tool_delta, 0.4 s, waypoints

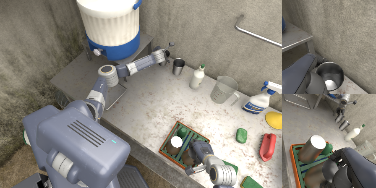R 260 879 205, -1 100 3, -10 -3 99, 52, tips 15 14 124, 22 82 125, 4 81 125, -12 74 122, -28 77 109. L 170 926 871, 51 82 26, 46 0 -89, 96, tips 15 13 123, 21 -106 124, 4 -106 125, -13 -107 122, -28 -105 102. Base. Camera 1009, 1 85 52, 100 -1 0

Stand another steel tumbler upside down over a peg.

R500500502500500500485t504531493i499481497m501489498r500500500l500501500 L500500500t501500500i500500500m500500500r500500500l500500501 B500500500
